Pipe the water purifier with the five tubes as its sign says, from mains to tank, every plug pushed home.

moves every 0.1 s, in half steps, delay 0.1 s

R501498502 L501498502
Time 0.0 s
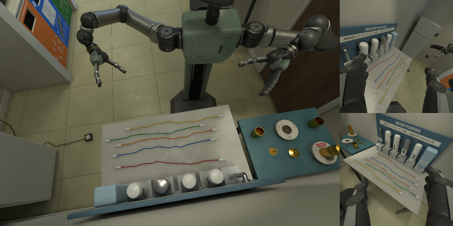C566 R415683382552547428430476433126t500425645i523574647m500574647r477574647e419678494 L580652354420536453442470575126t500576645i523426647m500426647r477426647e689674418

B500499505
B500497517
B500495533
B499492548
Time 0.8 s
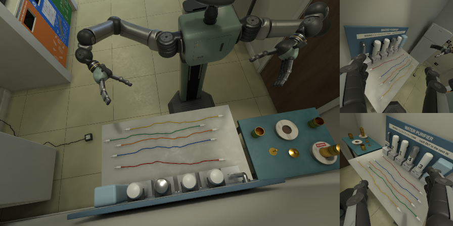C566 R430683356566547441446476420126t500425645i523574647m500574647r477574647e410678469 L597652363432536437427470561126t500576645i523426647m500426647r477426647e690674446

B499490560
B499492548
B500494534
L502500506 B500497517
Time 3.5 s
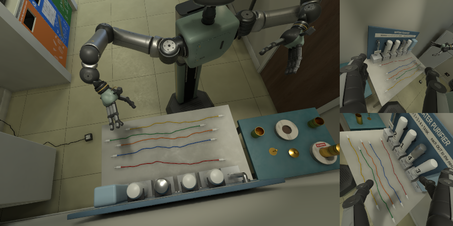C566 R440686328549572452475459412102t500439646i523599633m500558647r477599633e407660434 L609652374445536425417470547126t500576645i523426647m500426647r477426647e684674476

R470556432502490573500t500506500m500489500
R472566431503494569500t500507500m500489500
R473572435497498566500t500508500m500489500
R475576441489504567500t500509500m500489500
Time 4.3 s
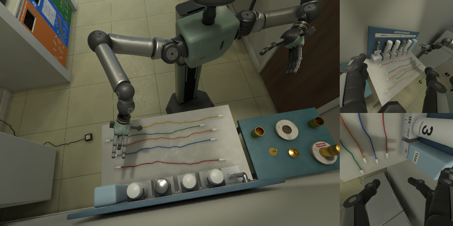C566 R425716301463576447524452415060t500455645i523599633m500532647r477599633e414644399 L610652374445536425417469547126t500576645i523426647m500426647r477426647e684674476

R468592473453510529500t500509500m500495500e498562439
R474590467446518514500t500510500m500496500
R484580459439524502500t500511499
R493562460437528490500t500512499
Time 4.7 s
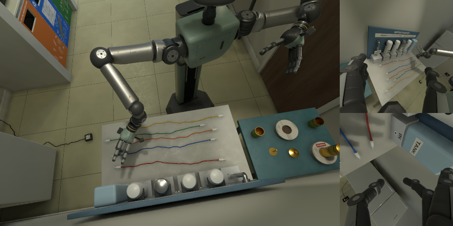C566 R418734293443544431529432433041t500465645i523599633m500523647r477599633e413657386 L610652374445536425417470547126t500576645i523426647m500426647r477426647e684674476

R502538468438532481500t500508498i500503497m500488496r500503497
R506516481450526479500t500501500i500504496m500499500r500504496
R506506494467518484500t500501501m500502501
R504500501476514487500t500503500m500499500
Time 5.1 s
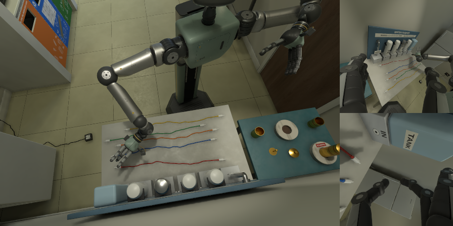C566 R418743284431521431510408462024t500474644i523598633m500516645r477598633e413677378 L609652374445536425417469547126t500576645i523426647m500426647r477426647e684674476

R504500501481512488500t500516495i500502498m500479491r500502498
R504500499481512488500t500501500i500505496m500502500r500505496
R502500499483512487500t500500501i500504496m500508503r500504496
R503500501480516484500t500496502
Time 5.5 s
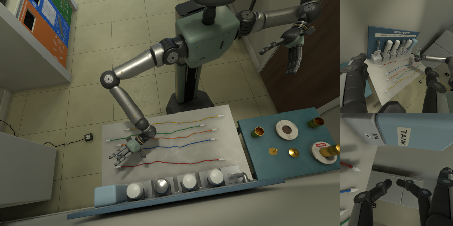C566 R418744284425517436497403477008t500482643i523598634m500508642r477598634e414684377 L610652374445536425417470547126t500576645i523426647m500426647r477426647e684674476

R502504506473520477500t500498501i500504496m500506502r500504496
R501506510469524472500i500502498r500502498e504536501
R503506509466528467500
R502512512459534459500
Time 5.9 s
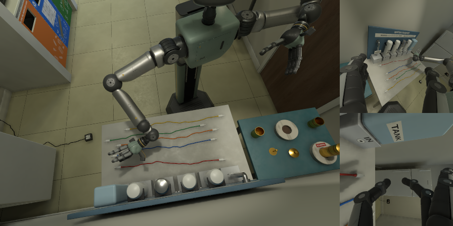C566 R418746284419518444480402498025t500478645i523598633m500520647r477598633e415692377 L610652374444536425417469547126t500576645i523426647m500426647r477426647e684674476

R500518513457538454500i500502498r500502498
R501520515458538451500
R501522515457538447500
R502520512457536447500
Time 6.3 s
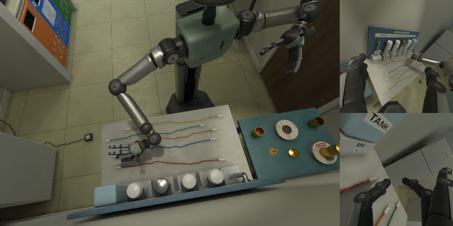C566 R419750286414531459454419536025t500478645i523596635m500520647r477596635e417705379 L610652374444536425417469547126t500576645i523426647m500426647r477426647e684674476

R502518506457532447500
R503516501457528447500
R502512499455526450500
R499506496457524455500
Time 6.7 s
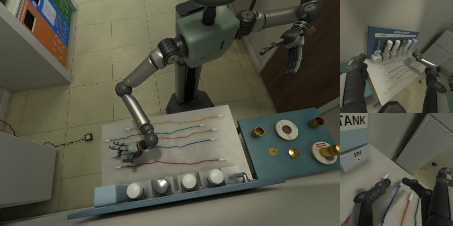C566 R419755287422553466441459570025t500478645i523595635m500520647r477595635e421720385 L610652374444536425417469547126t500576645i523426647m500426647r477426647e684674476

R495502498465520466500
R494498500475514477500
R494498502485508486500
R496498501
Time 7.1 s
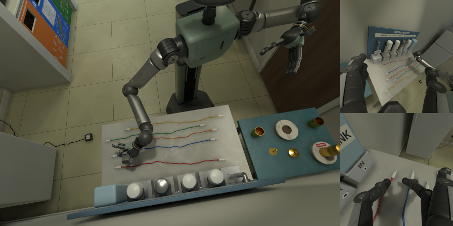C566 R418756286433563461447496585025t500478645i523595635m500520647r477595635e427732390 L610652374444536425417469547126t500576645i523426647m500426647r477426647e684674476

R501498502498500501500
hold
R499498503
hold
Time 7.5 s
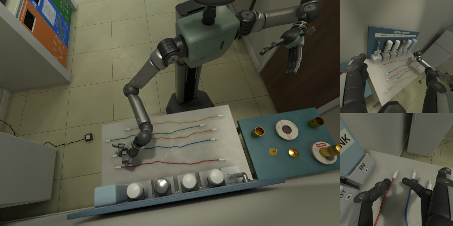C566 R418756286433563460448500586025t500478645i523595635m500520647r477595635e427733391 L610652374444536425417469547126t500576645i523426647m500426647r477426647e684674476

hold
hold
R501498502
R501496504
R501496504
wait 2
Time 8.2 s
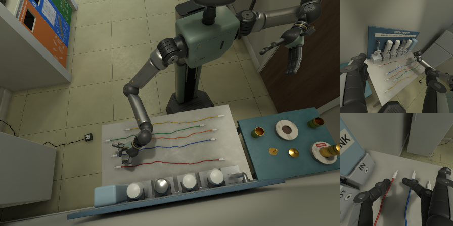C566 R418756287433563460448500586025t500478645i523595635m500520647r477595635e427733391 L610652374444536425417469547126t500576645i523426647m500426647r477426647e684674476

R502506495500508500500
R504514486500518500500
R502522476500530500500
R502530470500540500500
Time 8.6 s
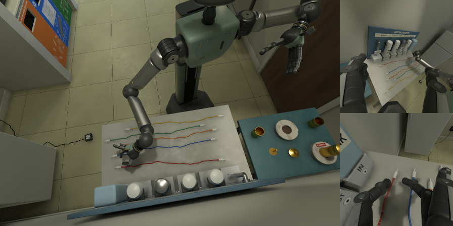C566 R418758284430563466456500590025t500478645i523595635m500521647r477595635e427731386 L610652374445536425417470547126t500576645i523426647m500426647r477426647e684674476

R503532465498544501500
R504532467498542501500
R504524475500534500500
R503512484500522500500
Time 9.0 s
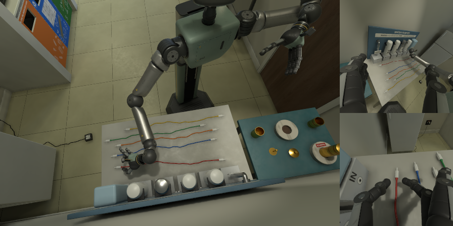C566 R418766277423563490487500599025t500478645i523595635m500521647r477595635e437728369 L610652374445536425417469547126t500576645i523426647m500426647r477426647e684674476

R502504495500510500500
R501500502
hold
hold
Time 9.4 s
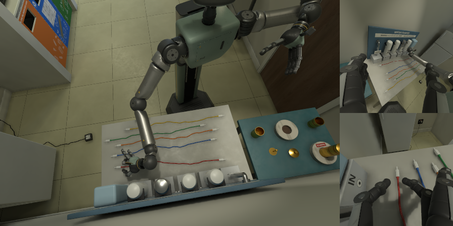C566 R418767276422563496495499600025t500478645i523595635m500521647r477595635e442727364 L610652374445536425417470547126t500576645i523426647m500426647r477426647e684674476

hold
R492510503t500501500i500507494m500498500r500507494
R484524503t500502499m500495498e513510495
R476538504t500509497i500504497m500485495r500504497e520518497
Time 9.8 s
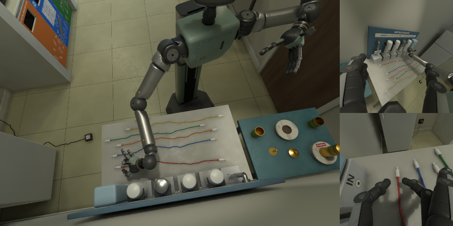C566 R417769276422563496494499600024t500478645i523597634m500520647r477597634e442728364 L610652374444536425417469547126t500576645i523426647m500426647r477426647e684674476

R472546503t500500501i500504496m500499500r500504496e526524502
R474550505t500506499i500502498m500492498r500502498e528526503
R483546506t500498501i500503497m500507502r500503497e527524504
R491538503t500498501m500506502
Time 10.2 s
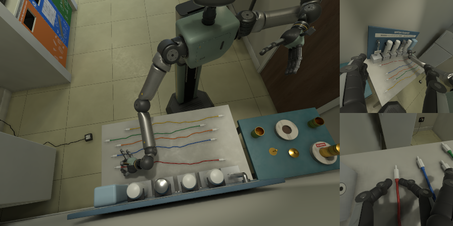C566 R412780276422563496494499600011t500482644i523601630m500511644r477601630e447732364 L610652374445536425417469547126t500576645i523426647m500426647r477426647e684674476

R496528501498498501500t500499501i500501499m500503502r500501499
Rt500502502m500497501
R498524505t500501502
Rt500502501m500495500
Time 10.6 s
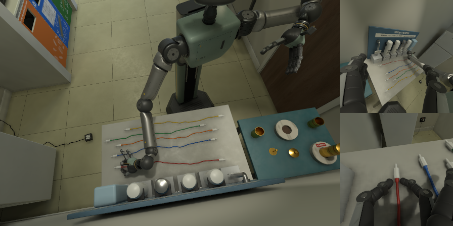C566 R411782276422562495493500600012t500485644i523602629m500515647r477604627e450734364 L611652375444536425417469547126t500576645i523426647m500426647r477426647e684674476

Rt500503501m500495500
Rm500495500
Rt500503501m500495500
Rt500503501m500499500
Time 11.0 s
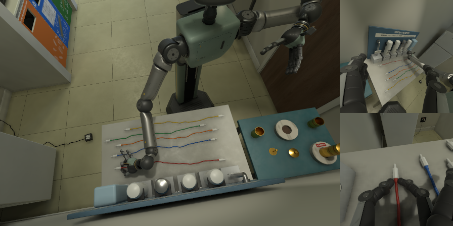C566 R411782276422562494493501600006t500487644i523602629m500510647r477605626e450735364 L610653375444536425417469547126t500576645i523426647m500426647r477426647e684674476

Rt500503499m500493497r500497503
Rt500511495i500496504m500481490r500495505
Rt500518491i500494505m500471483r500494505
Rt500520490i500494505m500470481
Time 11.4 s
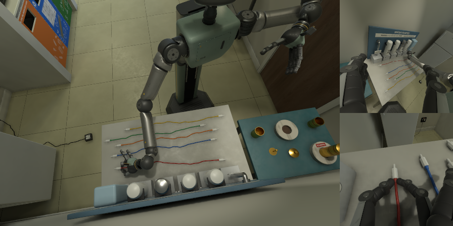C566 R411782276422562494493501600002t500487644i523601631m500507646r477606626e450735364 L610653375444536425417469547126t500576645i523426647m500426647r477426647e684674476

Ri500494505
Ri500494505m500471482
Ri500493505r500493506
hold
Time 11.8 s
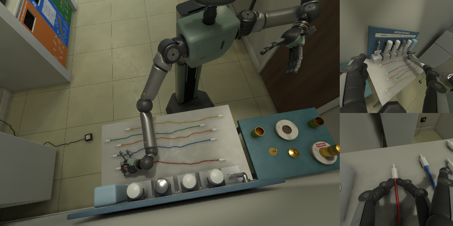C566 R411782276422562494493501600001t500487644i523594637m500506646r477605626e450735364 L610652375444536425417469547126t500576645i523426647m500426647r477426647e684674476

hold
R496514508i500496503
R496504508i500495503
R496496508502496499500i500497502r500493506
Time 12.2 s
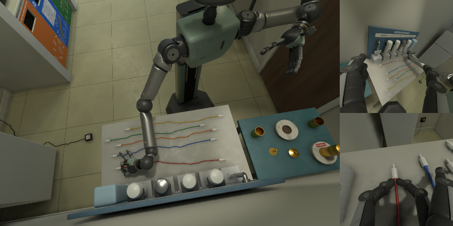C566 R411782276422562495493500600001t500488644i523588640m500506646r477604627e450735364 L610653374444536425417469547126t500576645i523426647m500426647r477426647e684674476

R496488506500486500500i500500499r500493506
R496476506501476502500i500499500r500494505
R499468504501470504500t500517492i500498501m500474485r500494505
R501466502504464505500t500511496i500495503m500483491r500494505
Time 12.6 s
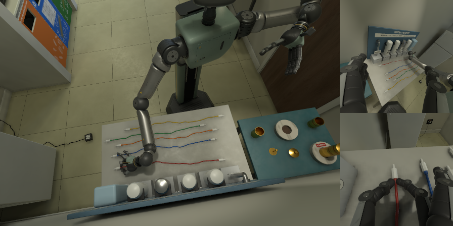C566 R411779277423562486480498598001t500488644i523585642m500506646r477597633e444735369 L609652374444536425417469547126t500576645i523426647m500426647r477426647e684674476

R502472499506458504500t500509497m500486494r500493505
R502478495506452504500i500497501r500493504
R504484492504450505500r500493504
R504486494504448505500t500510496m500484492r500493504e504544575
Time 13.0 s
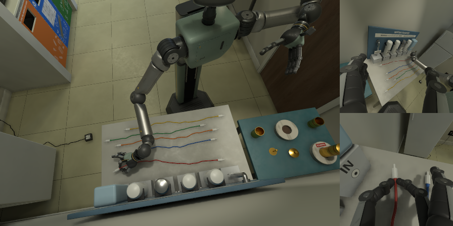C566 R411773275429560463450493586002t500487644i523580644m500507646r477589639e438738380 L610652374444536425417469547126t500576645i523426647m500426647r477426647e684674476

R503488497506446506500i500498501r500494504e516548577
R498490505506444506500i500497501r500494503e530554576
R494496513504446505500t500513495m500481490r500493503e544554572
R494498513504450505500t500515494m500478488r500495502
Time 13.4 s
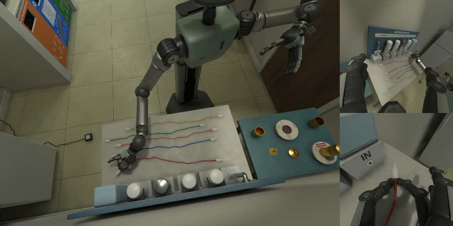C566 R412771274446559441420486559002t500487645i523578645m500507646r477581643e442749396 L610652374444536425417469547126t500576645i523426647m500426647r477426647e684674476

R498500507504452505500t500509496m500486493r500497502
R501500497504454505500t500510496m500484492
R501502491504458505500t500512495m500481490e510504486
R502502487506460504500t500515494m500478488e492492477
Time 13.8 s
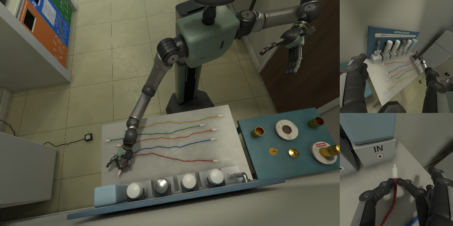C566 R412771275466559427406480528002t500487645i523577645m500507646r477578645e451756403 L610652374444536425417469547126t500576645i523426647m500426647r477426647e684674476

R501504485505462502500t500509496m500485493e484484472
R500502483503466503500t500511495m500482491
R502502482503470503500t500513494m500479489
R503500484503476501500t500509496m500485493
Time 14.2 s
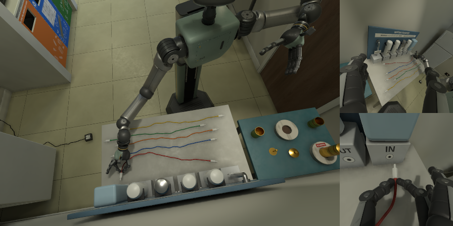C566 R412772271484561422403476501002t500488645i523577645m500507647r477577646e448753398 L609652374444536425417469547126t500576645i523426647m500426647r477426647e684674476

R502500487503482501500
hold
R500498500500496500500
hold
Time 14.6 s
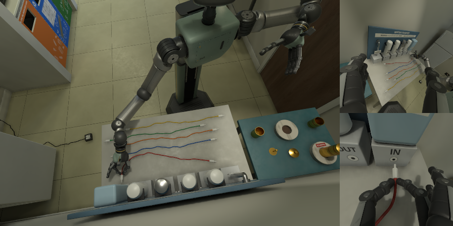C566 R413772268492562422404476490002t500487645i523577645m500507647r477577646e445750394 L610652374444536425417469547126t500576645i523426647m500426647r477426647e684674476

hold
hold
R500498500500498500500
R499498496497494499500
R499496496496492499500
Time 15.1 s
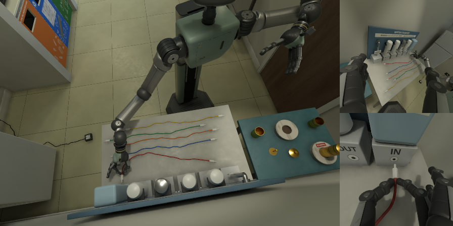C566 R413772268493562422404476489002t500487645i523577645m500507647r477577646e444750394 L610652374444536425417469547126t500576645i523426647m500426647r477426647e684674476

R497496497496490499500
R497496492497492499500
R501496485497494499500
R504500482
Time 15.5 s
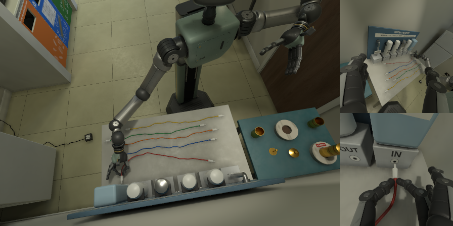C566 R412772266498560420404476484002t500487645i523577645m500507647r477577646e443748392 L610652374444536425417469547126t500576645i523426647m500426647r477426647e684674476

R504498482
R506496481
R507498478t500511496m500484492
R507500472t500513495m500481490
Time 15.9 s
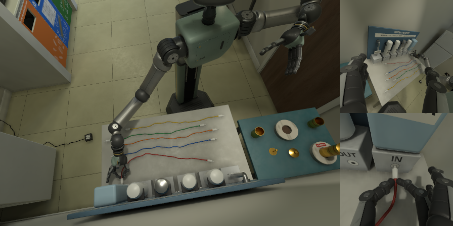C566 R413772262499560420404476483002t500487645i523577645m500507647r477577646e443747389 L609652374444536425417470547126t500576645i523426647m500426647r477426647e684674476

R509504471t500515493m500478488
R512502466t500516492m500475486
R512500462498500501500t500512495i500502499m500480490r500502499
R510500463t500508497i500506498m500486494r500505497
